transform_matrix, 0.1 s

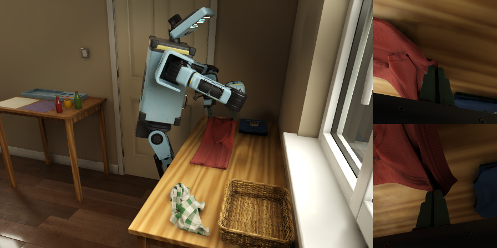R 410 -100 919, 14 -4 -99, 39 92 2, 2. L 268 -28 917, 16 -5 -99, 41 91 2, 3. Base. Camera -158 -1637 1508, 15 92 -37, 99 -15 3
right matrix: -0.908 0.394 0.143 0.410 0.393 0.919 -0.039 -0.100 -0.146 0.021 -0.989 0.919; gripper: 0.002
left matrix: -0.896 0.413 0.161 0.268 0.410 0.910 -0.054 -0.028 -0.169 0.018 -0.985 0.917; gripper: 0.003
base: 0.000 0.000 0.000

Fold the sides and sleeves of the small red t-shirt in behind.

right matrix: -0.906 0.394 0.152 0.410 0.394 0.918 -0.031 -0.107 -0.152 0.031 -0.988 0.941; gripper: 0.000
left matrix: -0.894 0.413 0.172 0.268 0.412 0.910 -0.040 -0.033 -0.173 0.035 -0.984 0.941; gripper: 0.000
